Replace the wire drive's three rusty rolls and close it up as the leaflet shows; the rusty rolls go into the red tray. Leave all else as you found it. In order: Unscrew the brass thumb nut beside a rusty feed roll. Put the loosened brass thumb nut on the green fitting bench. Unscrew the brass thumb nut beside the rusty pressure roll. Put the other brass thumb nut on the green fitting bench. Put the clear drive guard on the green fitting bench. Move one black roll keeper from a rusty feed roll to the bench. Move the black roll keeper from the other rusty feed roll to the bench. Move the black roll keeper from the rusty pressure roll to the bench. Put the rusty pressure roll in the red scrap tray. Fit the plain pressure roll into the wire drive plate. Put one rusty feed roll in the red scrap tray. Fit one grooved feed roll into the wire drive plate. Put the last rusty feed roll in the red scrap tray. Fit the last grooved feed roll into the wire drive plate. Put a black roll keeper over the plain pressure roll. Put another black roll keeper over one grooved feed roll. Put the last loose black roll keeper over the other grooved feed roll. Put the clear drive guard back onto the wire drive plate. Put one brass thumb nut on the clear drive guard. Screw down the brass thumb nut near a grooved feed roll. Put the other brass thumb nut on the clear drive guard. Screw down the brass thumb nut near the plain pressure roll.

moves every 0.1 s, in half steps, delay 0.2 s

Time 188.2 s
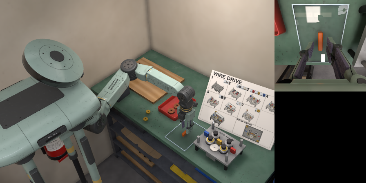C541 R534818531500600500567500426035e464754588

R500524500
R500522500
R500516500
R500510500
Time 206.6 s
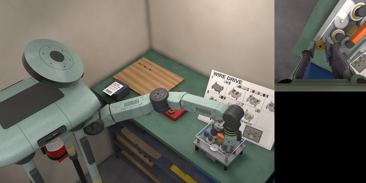C541 R575797470499600500531500595026e502754521

hold
R500500500500500500500
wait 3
R501498501500496500514
R501498501500486500510
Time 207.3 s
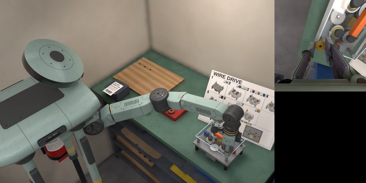C541 R574797470500600500543500590026e502754521

R501498501500450500500
R500500500500412500500
R500500500500394500500
R500500500500390500500
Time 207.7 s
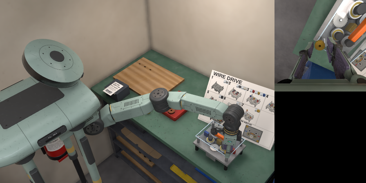C541 R575797471500600500519500598036e502754521

R500500500500388500500
R500500500500388500500
R500500500500388500500
R500500500500390500500
